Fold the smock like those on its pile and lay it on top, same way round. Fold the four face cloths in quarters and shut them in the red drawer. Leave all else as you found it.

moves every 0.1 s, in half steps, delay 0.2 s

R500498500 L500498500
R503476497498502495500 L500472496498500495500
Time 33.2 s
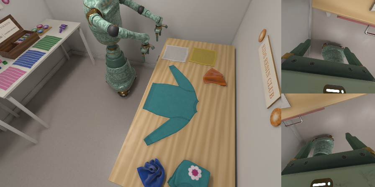C554 R499756551500600500465500406110e439665529 L538772654499600500464499407110e492712710

R508440491493506486500 L500432489496500489500
R511414485491508481500 L501402487494500484500
R513406486492508479500 L501394487495500482500
R514408484492508479500 L502396486495500482500
R515408485492510479500 L503396484494500484500
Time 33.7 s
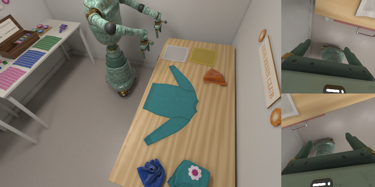C554 R501740548512599494460500408110e434655525 L538755651510599496464500407110e494707715

R516412483491510481500 L509400474494500484500
R520418480491508485500 L521406457494502484500
R522424475492508488500 L528412447495504487500
R523426473492510488500 L527414442495504487500
R522426475492510488500 L527414442493504486500e521466448
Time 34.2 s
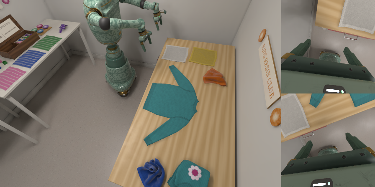C554 R505719544526596486453500412110e428646524 L542731644523597491463500407110e499699714

R521424477492508488500 L527412442494504484500
R523422477492508488500 L529412443494506484500
R524422475492510488500 L529410443494506484500
R522424475490510487500 L527410444493504486500
R521424477490508487500 L527410444491504485500
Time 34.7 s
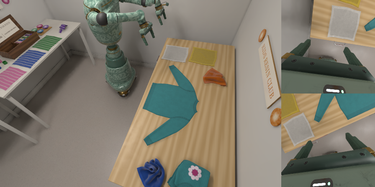C554 R513697536536590476445500416110e425636525 L550706627536592484459500409110e505685697

R521422477492508488500 L527410442492504483500
R521422477492508488500 L527412444494504484500
R516442483494506489500 L520434459495504487500
R506474492 L510468482
R501494498498502499500
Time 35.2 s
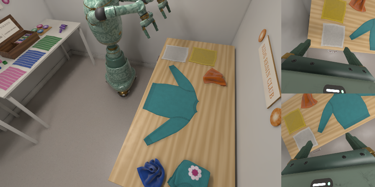C554 R518679530543584468440500420110e425630528 L557685613545586478456500410110e506674685

L499500502
hold
hold
hold
R497498501
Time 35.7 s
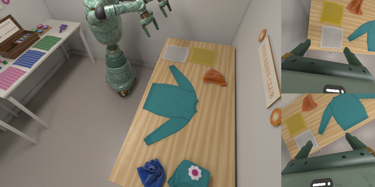C554 R518678530543584466439500421110e425629529 L557683612547585477455500411110e506672683

hold
L497498501
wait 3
B501498500
B502496500
B504493500
